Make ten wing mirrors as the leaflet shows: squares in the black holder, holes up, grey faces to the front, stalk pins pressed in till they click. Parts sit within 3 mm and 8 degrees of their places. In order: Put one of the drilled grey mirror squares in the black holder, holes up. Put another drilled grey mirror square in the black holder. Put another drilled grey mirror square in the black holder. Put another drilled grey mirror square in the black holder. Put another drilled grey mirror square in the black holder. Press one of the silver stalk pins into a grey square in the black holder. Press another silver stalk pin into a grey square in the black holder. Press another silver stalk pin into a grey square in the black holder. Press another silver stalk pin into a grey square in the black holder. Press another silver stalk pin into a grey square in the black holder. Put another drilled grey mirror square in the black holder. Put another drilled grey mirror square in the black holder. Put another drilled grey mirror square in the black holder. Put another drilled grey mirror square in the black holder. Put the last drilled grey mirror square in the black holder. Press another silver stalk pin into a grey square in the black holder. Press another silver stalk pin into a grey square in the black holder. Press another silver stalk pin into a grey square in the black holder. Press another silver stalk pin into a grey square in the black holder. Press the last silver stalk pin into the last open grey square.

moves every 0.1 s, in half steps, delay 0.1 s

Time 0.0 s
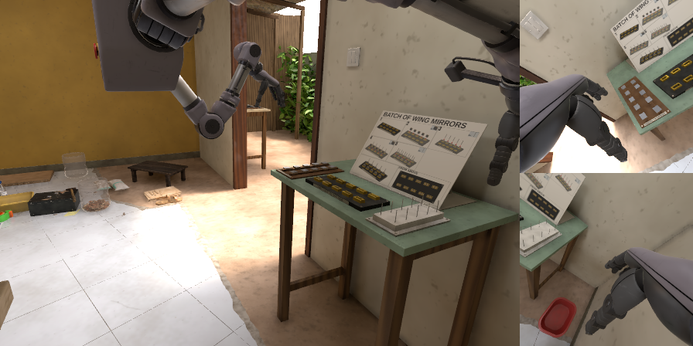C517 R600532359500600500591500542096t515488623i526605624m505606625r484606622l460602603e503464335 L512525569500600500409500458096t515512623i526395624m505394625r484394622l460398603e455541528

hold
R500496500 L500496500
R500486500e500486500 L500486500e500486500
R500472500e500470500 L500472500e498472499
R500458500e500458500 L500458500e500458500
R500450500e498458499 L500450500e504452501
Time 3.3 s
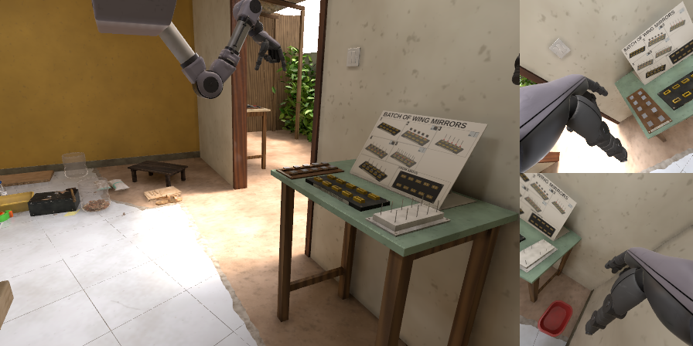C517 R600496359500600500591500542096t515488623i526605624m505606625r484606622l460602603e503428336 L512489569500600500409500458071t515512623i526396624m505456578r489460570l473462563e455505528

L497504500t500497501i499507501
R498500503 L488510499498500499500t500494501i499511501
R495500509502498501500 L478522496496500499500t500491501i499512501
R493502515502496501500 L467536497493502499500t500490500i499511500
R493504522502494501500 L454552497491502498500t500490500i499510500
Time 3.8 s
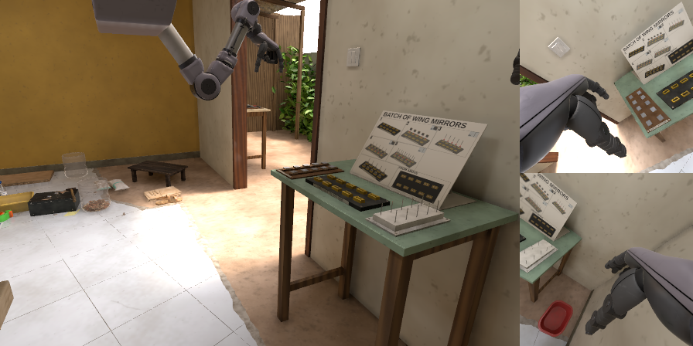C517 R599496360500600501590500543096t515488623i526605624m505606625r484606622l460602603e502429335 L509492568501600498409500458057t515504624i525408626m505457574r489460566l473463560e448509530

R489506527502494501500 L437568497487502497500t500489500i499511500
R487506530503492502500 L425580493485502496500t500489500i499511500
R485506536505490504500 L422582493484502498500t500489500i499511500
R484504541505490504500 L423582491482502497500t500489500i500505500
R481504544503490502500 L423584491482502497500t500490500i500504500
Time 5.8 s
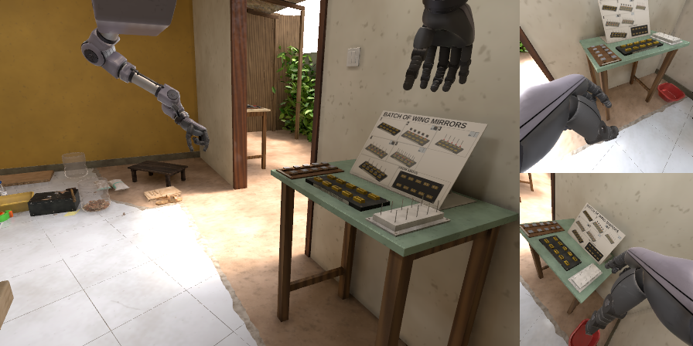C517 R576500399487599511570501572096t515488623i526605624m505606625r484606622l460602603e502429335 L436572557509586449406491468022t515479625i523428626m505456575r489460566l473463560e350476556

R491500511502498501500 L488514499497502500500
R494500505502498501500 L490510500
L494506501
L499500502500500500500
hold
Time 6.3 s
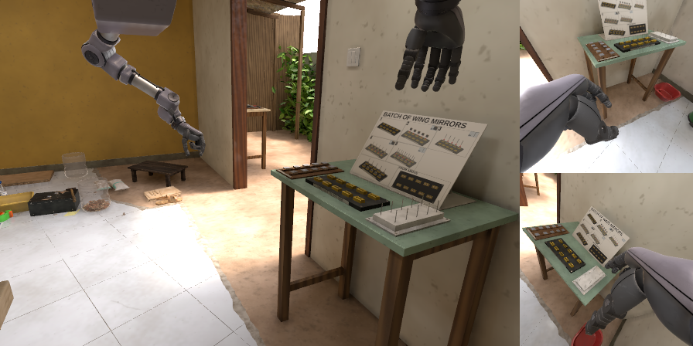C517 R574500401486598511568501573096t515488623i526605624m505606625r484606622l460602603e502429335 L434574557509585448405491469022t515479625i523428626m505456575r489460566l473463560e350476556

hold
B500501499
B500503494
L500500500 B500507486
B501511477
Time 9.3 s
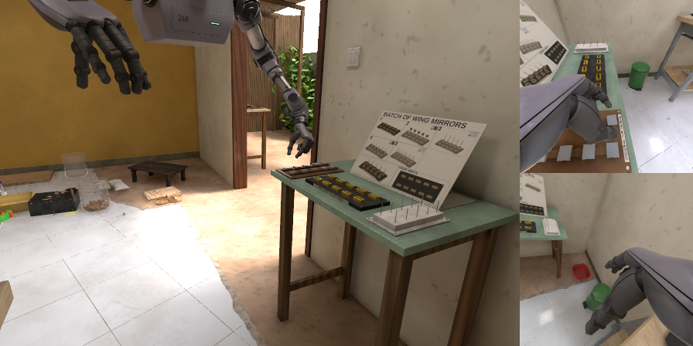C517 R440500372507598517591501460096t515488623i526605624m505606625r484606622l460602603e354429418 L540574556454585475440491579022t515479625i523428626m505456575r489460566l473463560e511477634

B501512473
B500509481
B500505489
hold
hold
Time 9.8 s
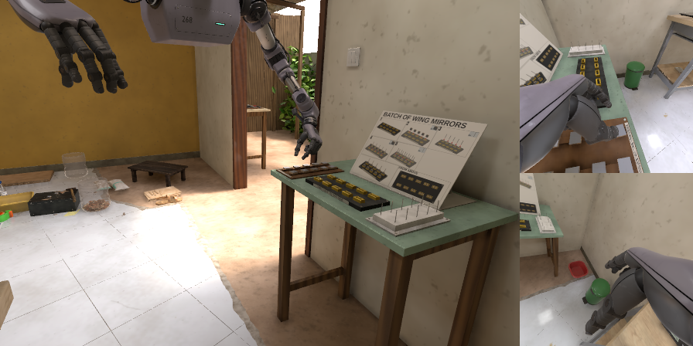C517 R433500375507598517589501454096t515488623i526605624m505606625r484606622l460602603e350429426 L545574552452585477445491583022t515479625i523428626m505456575r489460566l473463560e520476632

hold
hold
L501522506500496500500
L501546511500494500500
L497554513500492500500
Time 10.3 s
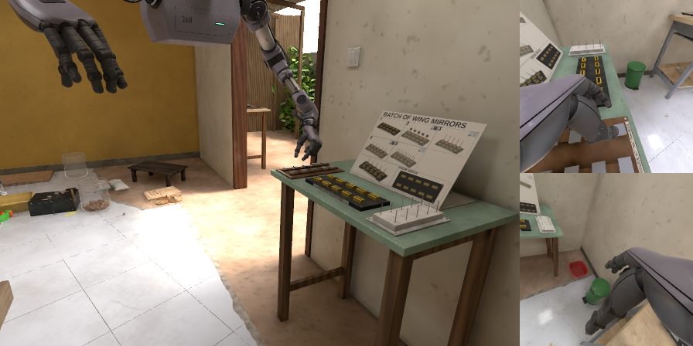C517 R433500374507598517589501454096t515488623i526605624m505606625r484606622l460602603e350429425 L545577553453585477443491582022t515479625i523428626m505456575r489460566l473463560e519478632

L499546512500492500500
L499526507
L500510503
hold
hold
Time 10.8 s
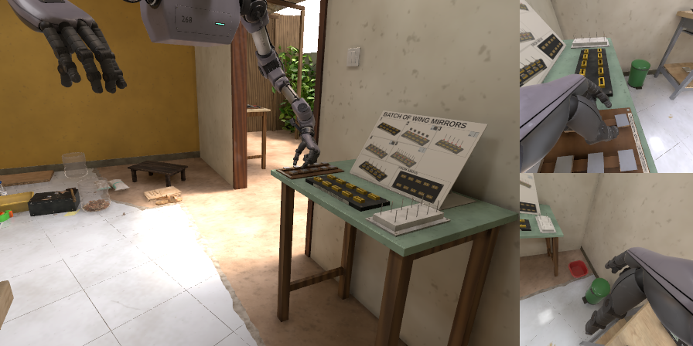C517 R433500374507598517589501454096t515488623i526605624m505606625r484606622l460602603e350429425 L545585555453585474440491579022t515479625i523428626m505456575r489460566l473463560e513486628

L492514497t500497500i500502500
L483526492t501495499i500505499m500500499r500500499l500500499
L480532490t500498500i500502500r500500499l500500499
L483528492500502500500t500496500i500504500r500501500l500499500
L492518497i500504500r500500501l500500501
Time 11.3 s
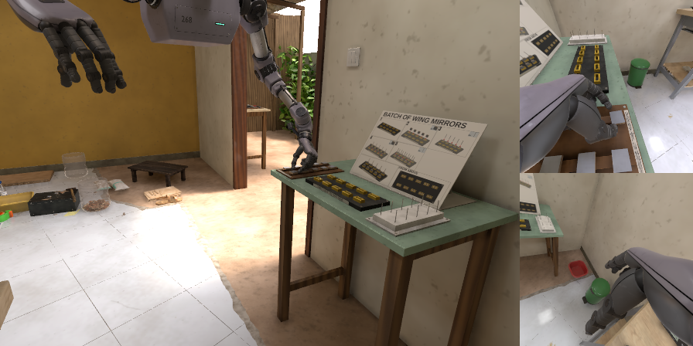C517 R433500374507598517589501454096t515488623i526605624m505606625r484606622l460602603e350429425 L542590553453585474440491579017t515476624i522431625m505456574r489460565l473463559e509490626

Lt500496500i500505500m500500501
L500500500t500496500i500505500
Lt500496500i500504500
Lt500498499i500502499l500500499
Lt501494498i500506498m500500498r500500498l500500498
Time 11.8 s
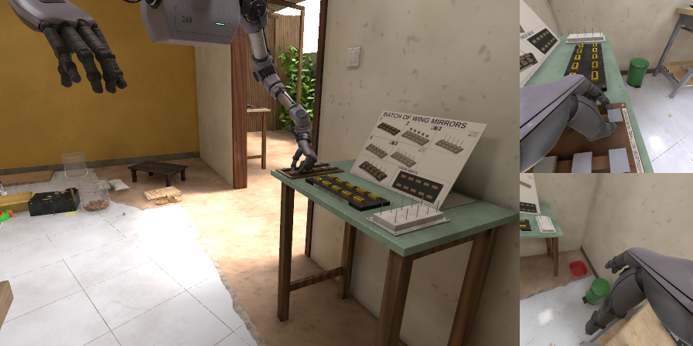C517 R433500374507598517589501454096t515488623i526605624m505606625r484606622l460602603e350429425 L541592553453585475441491580011t515472625i522436626m505456575r489460567l473463560e507493624

L500498500501500498500t501490497i499510496m500500497r500500497l500500497
L499488502505500491500t501489498i499511497m500500497r500500497
L497478500508500483500t501489498m500500497r500500497l500500497
L497466498511500476500m500500497r500500497
L499460494514500468500t503490497m500500497r500500497l500500498
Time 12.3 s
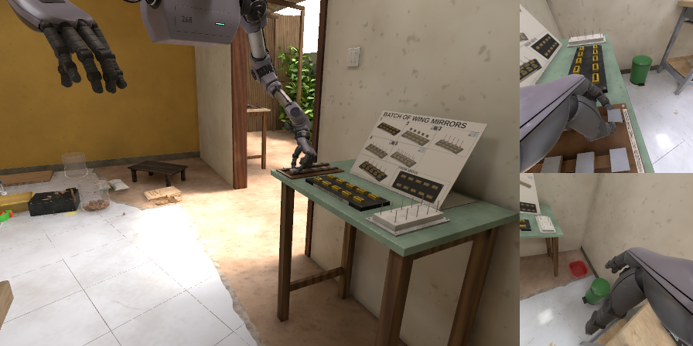C517 R433500374507598517589501454096t515488623i526605624m505606625r484606622l460602603e350429425 L541588553462590480440493580010t514471624i522437625m505456570r489460562l473462556e503490627

L503460490515500464500m500500497r500500497l500500498
L508466486515500464500
L517474481517500462500m500500497r500499497l500499498
L524482478517500462500
L530488475515500464500m500500497r500499498l500499498
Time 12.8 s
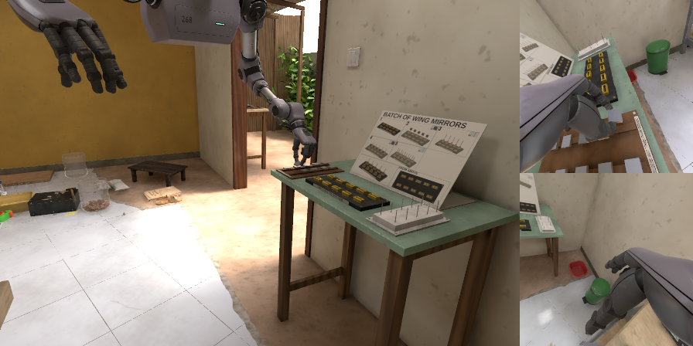C517 R433500374507598517589501454096t515488623i526605624m505606625r484606622l460602603e350429425 L546580550493600494439500579010t515471624i522437625m505456566r488459558l473462553e487493625

L532494474517500465500
L535496474518500463500m500499498r500499499l500499499
L535496474518502463500
L536496473517502462500
L536496473517500462500
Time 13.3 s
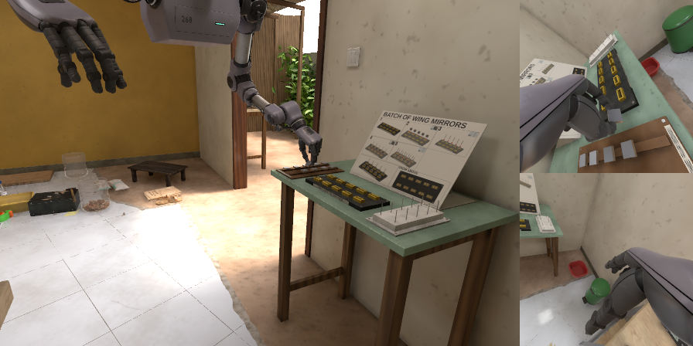C517 R433500374507598516589501454096t515488623i526605624m505606625r484606622l460602603e350429425 L556578544525596510441507580010t515471624i522437625m505455563r488458556l472461551e476504611

L535496474515500464500
L535496474517500465500
L536498473518500463500
L536498473517502462500
L535502474517502462500
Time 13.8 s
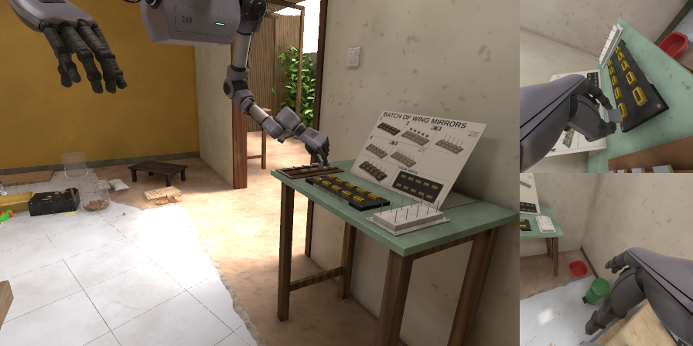C517 R433500374507598516589501454096t515488623i526605624m505606625r484606622l460602603e350429425 L565577538550584522443512581010t515471624i522437625m505455563r488458556l472461551e475509601

L532506479515502464500
L523514483515502464500
L517524488517502465500
L509528492515502471500
L502526494509502479500
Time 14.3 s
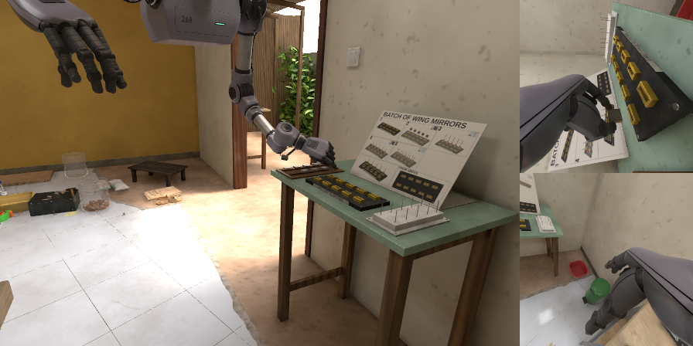C517 R433500374507598517589501454096t515488623i526605624m505606625r484606622l460602603e350429425 L573580534575557534449517584010t515471624i522437625m505455563r488458556l472461551e482514593

L498516499504502488500
hold
L502500501
hold
hold
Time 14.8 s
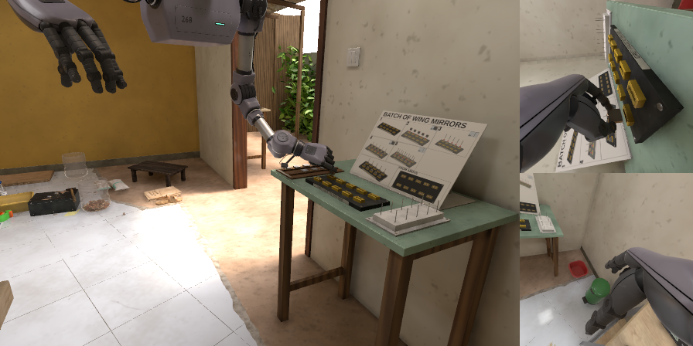C517 R433500374507598517589501454096t515488623i526605624m505606625r484606622l460602603e350429425 L573582534578553534451518585010t515471624i522437625m505455563r488458556l472461551e484515592

L500506500
L497512500
L497520500
L500524500
L500518500
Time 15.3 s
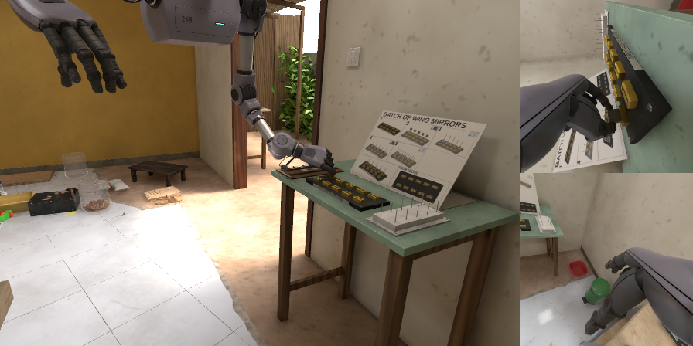C517 R433500374507598517589501454096t515488623i526605624m505606625r484606622l460602603e350429425 L573586534578553534451518585010t515471624i522437625m505455563r488458556l472461551e485515590

hold
hold
hold
Lt502493498i499508497r500499500l500499499
Lt501498499i500503499l500499500
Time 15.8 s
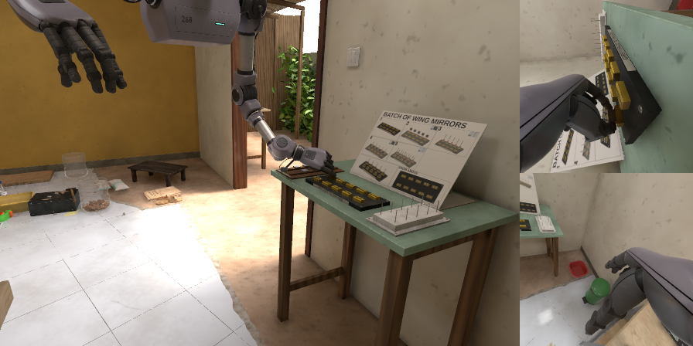C517 R433500374507598517589501454096t515488623i526605624m505606625r484606622l460602603e350429425 L573587534578553534451518585010t515471624i522437625m505455563r488458556l472460551e485516590

Lt500501500i500499500r500501500l500501500
Lr500501500l500501501
Li500499500
Lt500501500i500499500
Lt500503500i500497500
Li500497500
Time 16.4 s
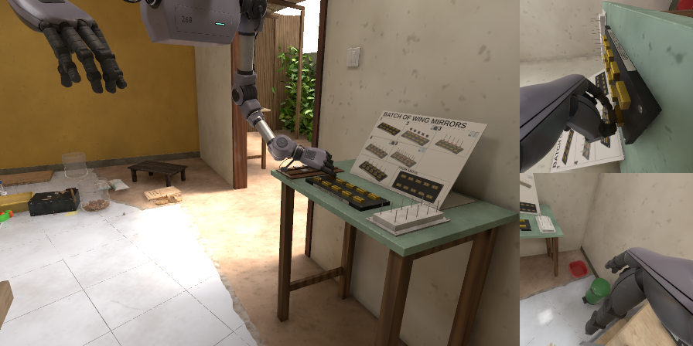C517 R433500374507598517589501454096t515488623i526605624m505606625r484606622l460602603e350429425 L573587534578553534451518585014t515473624i522434626m505455563r488458556l472461552e485516590

Li500497500m500501503r500501502l500501502
Lm500501506r500501505l500501504
L502498501499500502500m500500506r500501507l500501505
L502490501497500508500m500500506l500501505
L502480501493500515500m500500505r500501505
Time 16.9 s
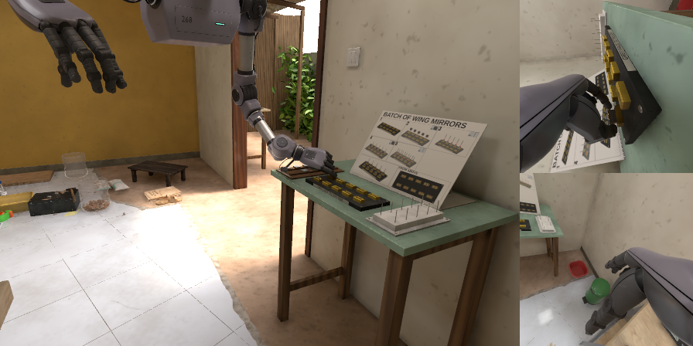C517 R433500374507598517589501454096t515488623i526605624m505606625r484606622l460602603e350429425 L573587534578553534451518585017t515476624i522431626m505456568r489459561l473462556e485515590

L503468502490500525500l500500502
L503460502487500533500m500500502r500500502l500500501
L501460506486500535500
L497466510483500535500t500502500i500498500m500500501
L494474518485500536500t500503500i500497500
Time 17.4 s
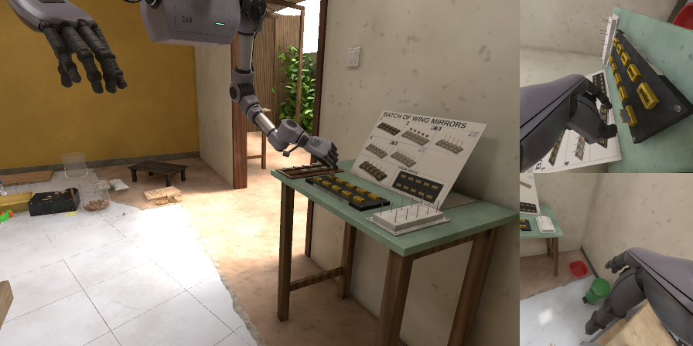C517 R433500374507598517589501454096t515488623i526605624m505606625r484606622l460602603e350429425 L573579535561575526447514584017t515476624i522431626m505456574r489460566l473463559e481512597

L492482524485500536500
L489492527485500536500
L487500533485500536500
L485504536487500536500
L482504537486500537500
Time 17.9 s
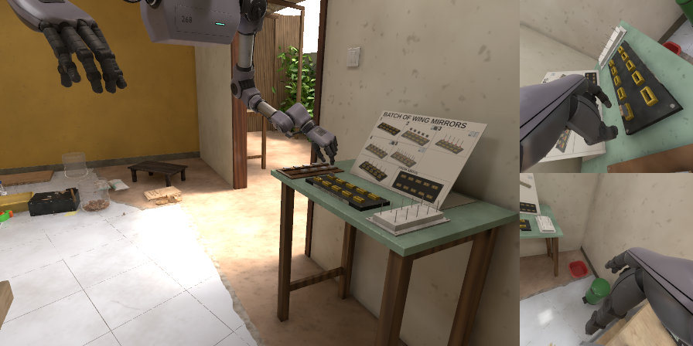C517 R433500374507598517589501454096t515488623i526605624m505606625r484606622l460602603e350429425 L569576541534593513444509582022t515479624i523428626m505456574r489460566l473463559e486506609

L482504537485500539500
L483504538483500538500
L486504537485498536500
L486504537485500536500
L485506539485500536500
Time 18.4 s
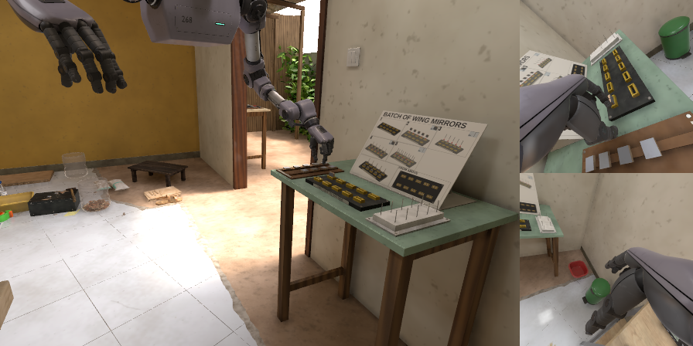C517 R433500374507598517589501454096t515488623i526605624m505606625r484606622l460602603e350429425 L563578550502600500442501582022t515479624i523428626m505456574r489460566l473463559e501493625

L485508539485500539500
L486510535486500537500
L490512530485500536500
L492520527486500535500
L494524521486500535500
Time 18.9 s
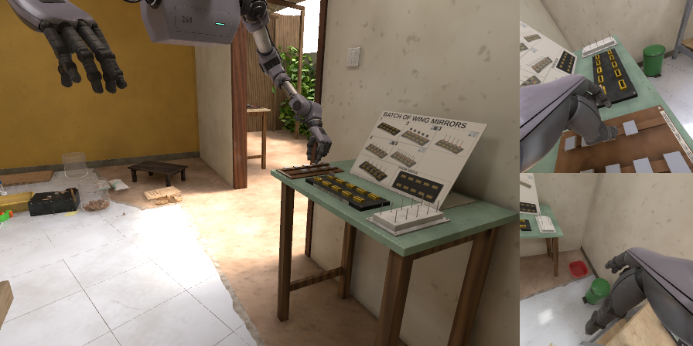C517 R433500374507598517589501454096t515488623i526605624m505606625r484606622l460602603e350429425 L559580558474596487443495582022t515479624i523428626m505456574r489460566l473463559e516481631

L498522509487500530500
L502520501489502524500
L501514498493502515500
L500506500497500508500
hold
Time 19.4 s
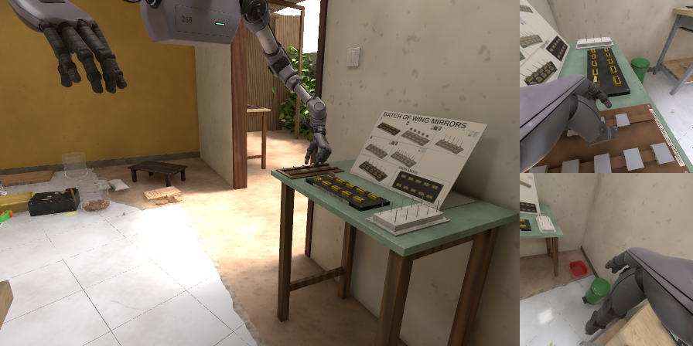C517 R433500374507598516589501454096t515488623i526605624m505606625r484606622l460602603e350429425 L557585560453585478445491583022t515479624i523428626m505456574r489460566l473463559e524484626

hold
L492514494t501499500i500501500
L485528491500502500500t501498500i500502500
L480534490t501494500i500506499m500500498r500500499l500500499
L485528493t500498500i500502500m500501500r500500501l500500501
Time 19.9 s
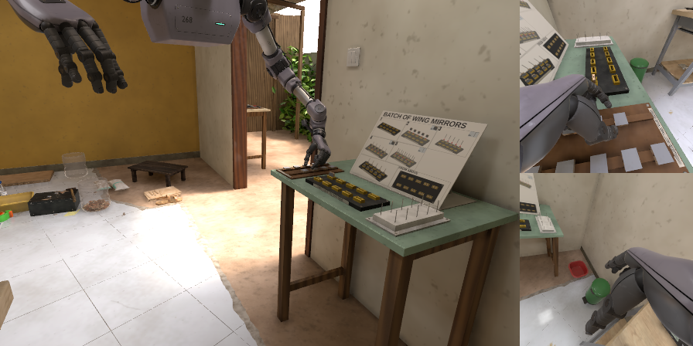C517 R433500374507598517589501454096t515488623i526605624m505606625r484606622l460602603e350429425 L555589559452585478446491583020t515478624i523430626m505456574r489460566l473463559e520489623

L492518497t500497500i500504500m500500501r500500501
Lt500497500i500503500m500500501l500500501
L500500500i500504500
Lt500497500i500504500
Lt500497500i500504500
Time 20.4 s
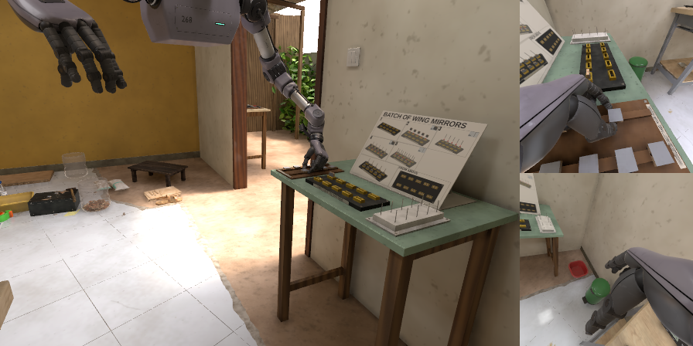C517 R433500374507598517589501454096t515488623i526605624m505606625r484606622l460602603e350429425 L553592558452585478446491583012t516473624i522435625m505456574r489460567l473463560e519491622

Li500503499r500500499l500500499
L500498500501500498500t500493498i499506498m500500497r500500497l500500498
L500488500505500491500t501489497i499509497l500500497
L498476499508500483500m500500497r500500497
L497464498511500476500t502490498i499511497m500500497r500500497l500500497
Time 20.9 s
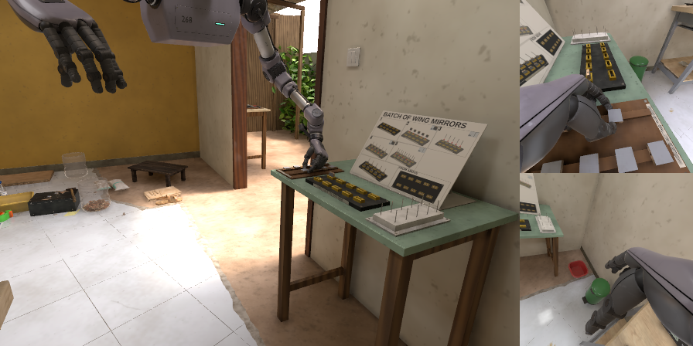C517 R433500374507598517589501454096t515488623i526605624m505606625r484606622l460602603e350429425 L554590558455587480445491583010t515471624i522436625m505456572r489460564l473463557e518488625

L498458493513500467500m500500497r500500497
L502458484513500464500m500500497r500500497l500500498
L505466474513498464500m500500497r500500497l500500498
L514476465514498463500
L519484459515498461500t502489497m500500497r500499497l500499498
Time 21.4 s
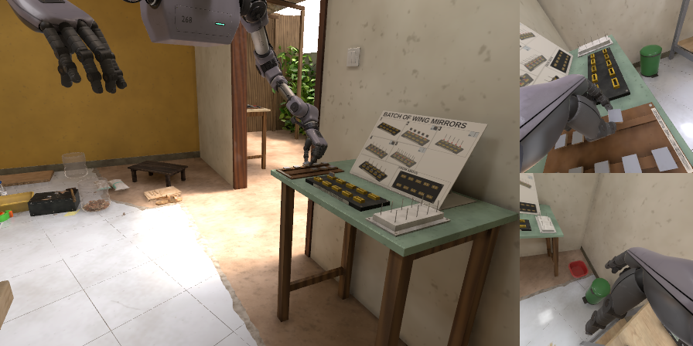C517 R433500374507598517589501454096t515488623i526605624m505606625r484606622l460602603e350429425 L555582556479597490444496583010t514471624i522437625m505456568r489460560l473463554e509486630

L523490454515498461500
L524496453515498464500m500500497l500499498
L525498451517498462500m500499498r500499499
L524498453515498464500
L525496454514498463500m500499499r500499499l500499499
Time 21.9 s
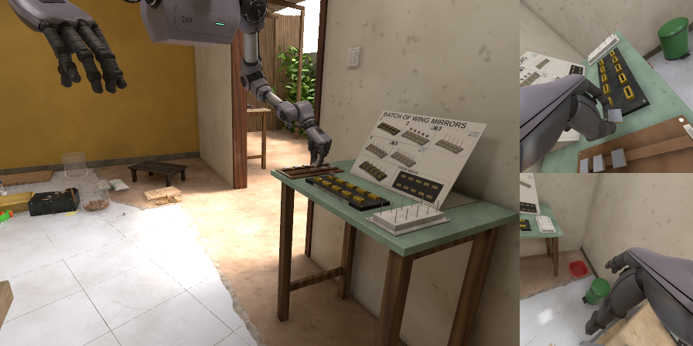C517 R433500374507598516589501454096t515488623i526605624m505606625r484606622l460602603e350429425 L563579544515599505443505582010t514471624i522437625m505456563r488458556l473461552e488504613

L525496454514498463500
L524498453515500464500
L524498453515500464500
L525496454517498462500
L527498452515498461500
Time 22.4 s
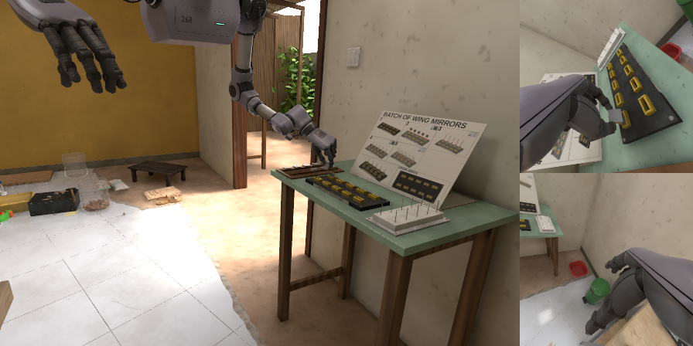C517 R433500374507598516589501454096t515488623i526605624m505606625r484606622l460602603e350429425 L571577533545587518444511582010t514471624i522437625m505455563r488458556l472460551e480513594

L525500454514500463500
L525504458515502464500
L520514467515500464500
L514524475514500465500t503489497l500499500
L507528485510500470500
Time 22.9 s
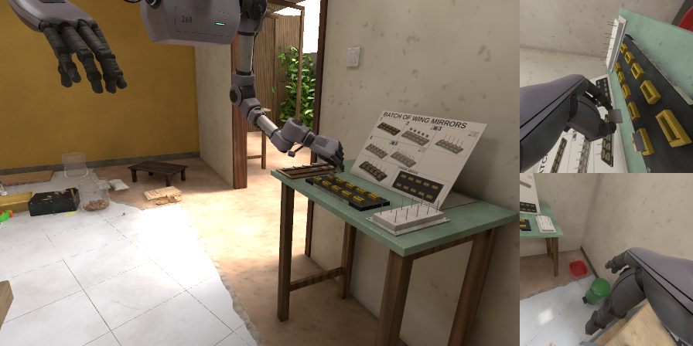C517 R433500374507598516589501454096t515488623i526605624m505606625r484606622l460602603e350429425 L578578523570565531448517583010t514471624i522437625m505455563r488458556l472460551e485517583

L502526494507502478500
L500516497504502488500
L500506500
hold
hold
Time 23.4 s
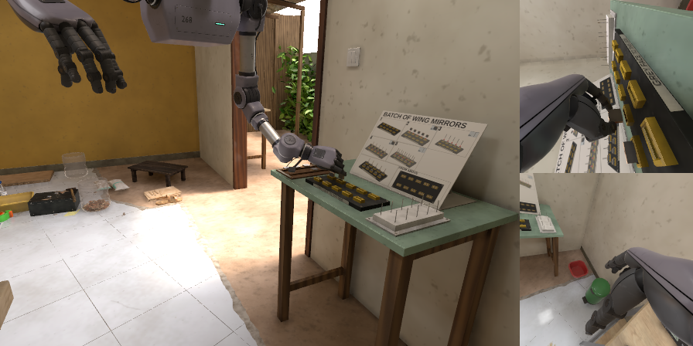C517 R433500374507598517589501454096t515488623i526605624m505606625r484606622l460602603e350429425 L579582521578553533451520585010t515471624i522437626m505455563r488458556l472460551e488518581

L499506502
L499514502
L500520500
L500520500
L500514500
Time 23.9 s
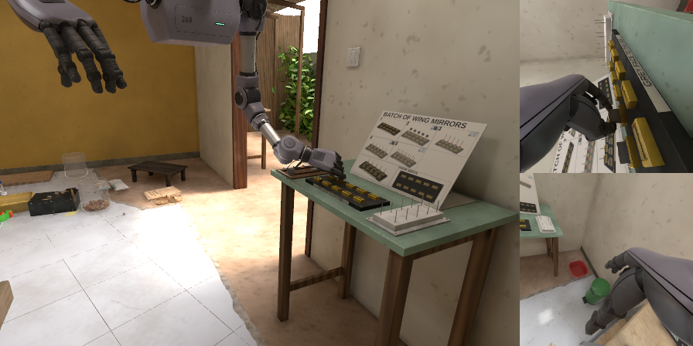C517 R433500374507598517589501454096t515488623i526605624m505606625r484606622l460602603e350429425 L579586521578553533451520585010t515471624i522437626m505455563r488458556l472460551e489519580

L500506500
hold
hold
Lt502492498i499508497
Lt501497499i500503499
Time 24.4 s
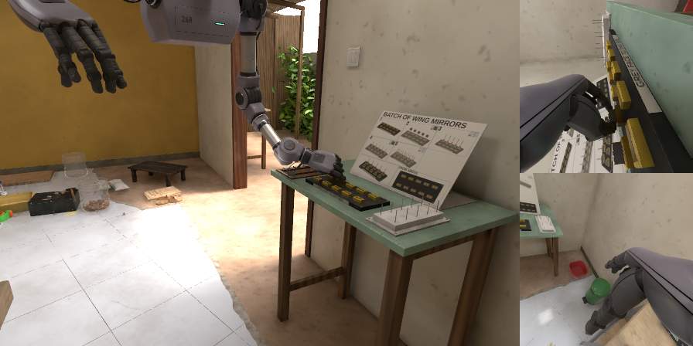C517 R433500374507598517589501454096t515488623i526605624m505606625r484606622l460602603e350429425 L579587521578553533451520585010t515471624i522437625m505455563r488458556l472460551e490519579

Lt500501500i500499500
hold
Lt500501500i500499500
Li500499500
Lt500503500i500497500
Lt500503500
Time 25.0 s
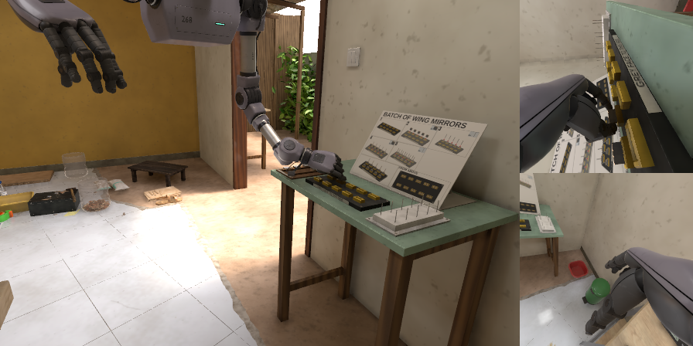C517 R433500374507598517589501454096t515488623i526605624m505606625r484606622l460602603e350429425 L579587521578553533451520585014t515473624i522434626m505455563r488458556l472460551e490519579

Li500497500m500501502r500501502l500501502
Lm500501506r500501505l501502505
L500498500r500503506l501503506
L502488501497500508500m500500506r500502506l500502505
L503474502492500517500m500500506r500501505l500500504
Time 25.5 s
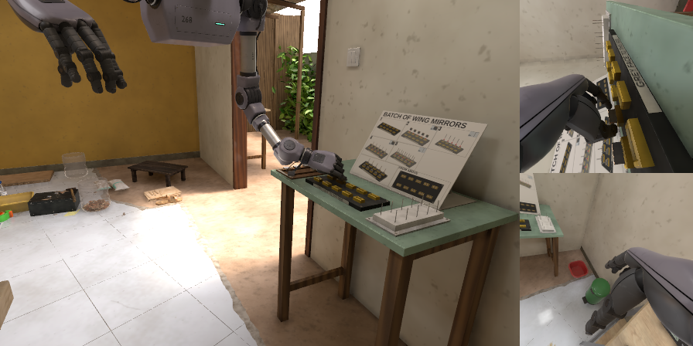C517 R433500374507598517589501454096t515488623i526605624m505606625r484606622l460602603e350429425 L579587521578553533451520585017t515476624i522431626m505456567r489459560l473462555e490519579

L504460505489500527500
L502452507488500531500t500502500i500498500m500500503r500499502
L499456514486500535500t500503500i500497500l500500501
L499468524485500536500r500500501
L496482538485500536500
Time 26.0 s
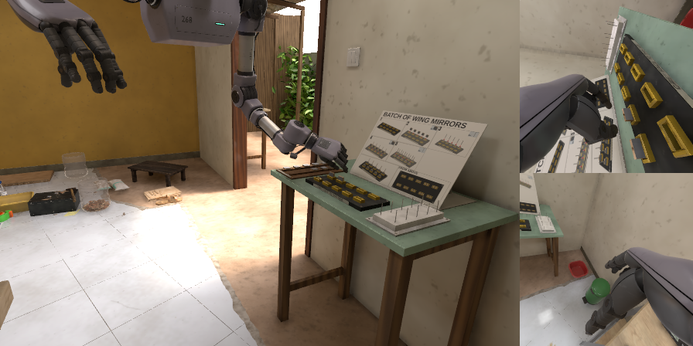C517 R433500374507598517589501454096t515488623i526605624m505606625r484606622l460602603e350429425 L578577524561575525446516583021t515478624i523429626m505456574r489460566l473462559e484516587

L495492546486502535500
L492500552486502537500
L491504554486500537500
L492504552485500536500
L493504555485500536500
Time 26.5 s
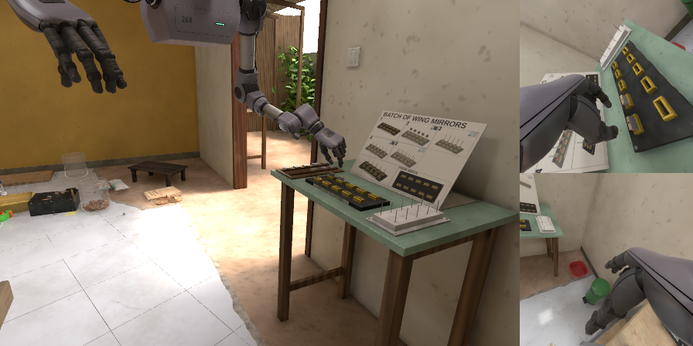C517 R433500374507598517589501454096t515488623i526605624m505606625r484606622l460602603e350429425 L576577535534593512443510582022t515479624i523428626m505456574r489460566l473462560e491510604

L493504555486500537500
L494504554486500537500
L494504554486500537500
L494504554485500536500
L493506555485502536500
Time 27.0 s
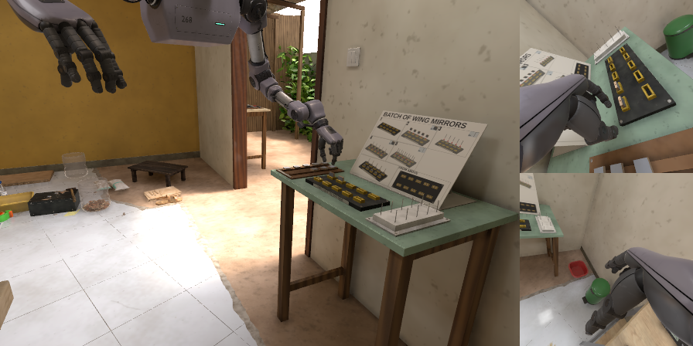C517 R433500374507598517589501454096t515488623i526605624m505606625r484606622l460602603e350429425 L572578549502600499442502582022t515479624i523428626m505456574r489460566l473462560e509493623

L493506555486502537500
L495506549486500535500
L497506543488500531500
L497512540488500531500
L499518534488500531500
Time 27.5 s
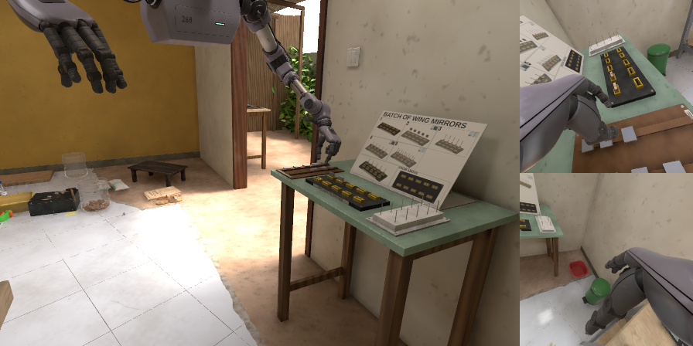C517 R433500374507598517589501454096t515488623i526605624m505606625r484606622l460602603e350429425 L569580561473595487443495582022t515479624i523428626m505456574r489460566l473462560e527477629

L500524523486500532500
L501526511488502529500
L500522503491502521500
L497512500
hold
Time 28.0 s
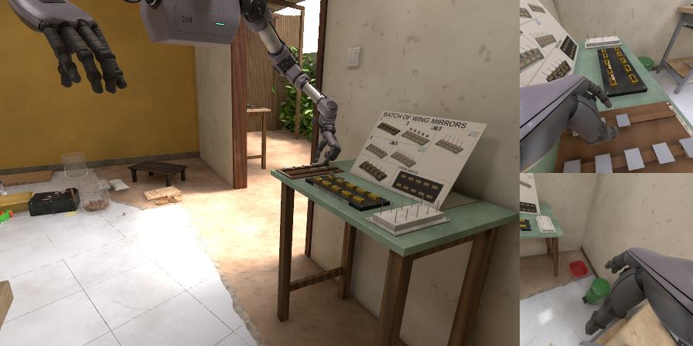C517 R433500374507598516589501454096t515488623i526605624m505606625r484606622l460602603e350429425 L569585565452585478445491583022t515479624i523428626m505456574r489460566l473462560e530484622

L499502502500500500500
hold
L501500498
L498504499i500501500
L491518495t501495500i500505499r500500499l500500499
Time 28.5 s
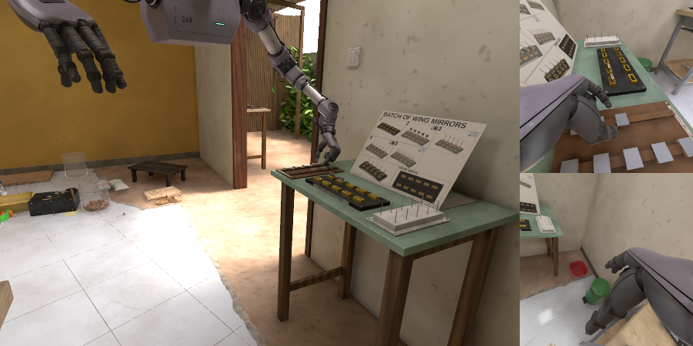C517 R433500374507598517589501454096t515488623i526605624m505606625r484606622l460602603e350429425 L568585565452585478445491583022t515479624i523428626m505456574r489460566l473462560e530484622

L483530492t500499500i500501500r500499500l500501500
L480532490t500497500i500503500r500500501
L485526493t500497500i500503500r500500501
L494514498500500500500i500505500
L498504499t500497500i500504500
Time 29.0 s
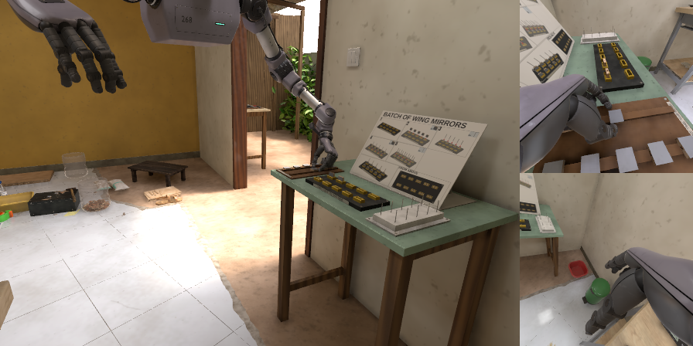C517 R433500374507598517589501454096t515488623i526605624m505606625r484606622l460602603e350429425 L565591564452585478445491583016t515475624i522432625m505456574r489460566l473463560e526490618

Lt500497500i500504500
Lt500497500i500505500
Lt500499500i500501500
Lt500495499i499505498m500500499r500500498l500499499
L502494501502500497500t501491498i499509497m500500497r500500497l500500497
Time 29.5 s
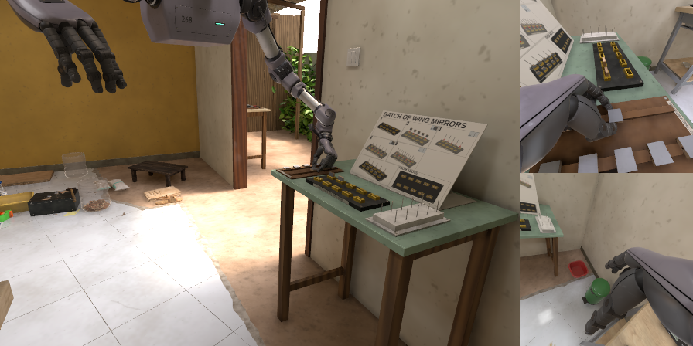C517 R433500374507598517589501454096t515488623i526605624m505606625r484606622l460602603e350429425 L565592563452585478445491583012t515473624i522436626m505456574r489460566l473463560e526491618

L502480501506500489500t501489497i499510496r500500497
L498466499509500482500t502488497i499511497m500500497r500500497l500500497
L498456493512500471500m500500497r500500497l500500498
L499454482513500467500m500500497r500500497l500500498
L502462468510498467500m500500497r500500497l500500498
